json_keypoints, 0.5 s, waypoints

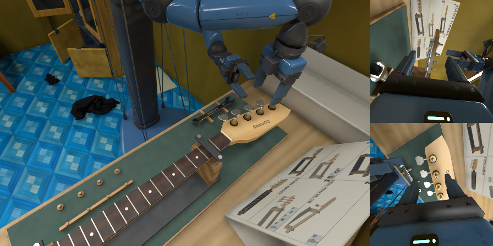R 540 16 219, 1 1 -100, 96 -28 0, 66. L 439 93 124, 94 -34 0, 0 0 100, 75. Base. Camera 697 -456 605, -44 44 -78, 66 75 6
{"right": {"points": [539.6, 15.0, 338.6, 499.3, 28.0, 218.4, 581.5, 3.6, 218.8]}, "left": {"points": [326.1, 134.0, 124.4, 439.2, 93.3, 171.6, 438.7, 93.0, 76.4]}, "base": [0.0, 0.0, 0.000]}

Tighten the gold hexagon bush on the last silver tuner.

{"right": {"points": [501.4, -46.0, 345.1, 446.7, -29.7, 225.2, 555.9, -62.0, 225.0]}, "left": {"points": [321.3, 134.7, 124.1, 434.4, 94.0, 180.7, 433.9, 93.7, 66.7]}, "base": [0.1, -0.1, 0.000]}
